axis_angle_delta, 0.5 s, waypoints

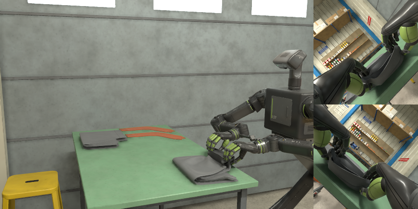R 501 14 859, 65 11 -75, 72 22 65, 23, tips 15 28 125, 21 66 125, 4 65 125, -13 65 121, -28 66 110. L 498 157 860, 65 -9 -75, -72 21 -66, 22, tips 16 -27 125, 21 -65 125, 4 -64 125, -13 -64 122, -28 -66 110. Base. Camera 1186 1317 1329, -28 -95 -16, -96 28 0

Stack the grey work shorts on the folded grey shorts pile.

right position: -2.2 -0.1 0.0; rotation: 0.01 1.00 0.04 6.8; gripper: 3.1; thumb: 0.0 -0.5 -0.1; index: 0.0 0.4 0.0; middle: 0.0 0.5 0.0; ring: 0.0 0.7 0.0; little: 0.0 0.7 0.0
left position: -2.2 0.0 0.1; rotation: -0.01 1.00 0.00 6.4; gripper: 3.1; thumb: -0.1 0.4 0.0; index: 0.1 -0.5 0.0; middle: 0.0 -0.6 0.0; ring: 0.0 -0.6 0.0; little: 0.0 -0.6 0.0
base: 0.0 0.0 0.0
